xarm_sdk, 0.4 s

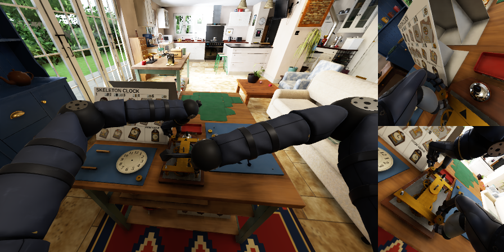R 437 -5 85, -1 -1 -100, 100 4 -1, 20, tips 16 28 124, 24 62 126, 6 64 125, -10 40 66, -22 39 60. L 615 115 86, 1 0 -100, -50 -86 -1, 24, tips 13 -26 124, 24 -66 125, 5 -65 125, -10 -43 56, -22 -42 51. Base. Camera 137 6 509, 80 5 -60, 6 -100 0
right.set_servo_cartesian([437.3, -4.9, 85.1, -179.7, 0.3, 92.4])
right.set_gripper_position(173)
right.move_thumb(15.8, 28.5, 124.4)
right.move_index(23.9, 62.1, 125.6)
right.move_middle(6.3, 64.0, 125.3)
right.move_ring(-10.1, 40.3, 66.2)
right.move_little(-21.6, 38.7, 59.7)
left.set_servo_cartesian([614.8, 114.8, 86.1, -179.6, -0.2, -30.1])
left.set_gripper_position(216)
left.move_thumb(12.6, -26.3, 124.5)
left.move_index(23.5, -66.2, 125.2)
left.move_middle(5.5, -65.1, 125.0)
left.move_ring(-10.3, -43.0, 56.2)
left.move_little(-22.0, -41.9, 50.6)
base.move(0.0, 0.0, 0.0)

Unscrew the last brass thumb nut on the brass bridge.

right.set_servo_cartesian([437.2, -5.8, 84.4, -179.6, 0.1, 136.3])
right.set_gripper_position(16)
right.move_thumb(16.0, 46.5, 118.1)
right.move_index(22.4, 54.4, 122.4)
right.move_middle(5.3, 53.9, 122.0)
right.move_ring(-10.0, 40.2, 62.0)
right.move_little(-20.1, 38.8, 55.4)
left.set_servo_cartesian([613.2, 115.1, 85.6, -179.9, 0.1, -75.1])
left.set_gripper_position(252)
left.move_thumb(13.0, -25.4, 124.4)
left.move_index(23.6, -68.3, 125.1)
left.move_middle(5.5, -68.3, 125.0)
left.move_ring(-10.3, -41.0, 62.2)
left.move_little(-21.0, -39.9, 55.6)
base.move(-0.1, 0.0, 0.0)
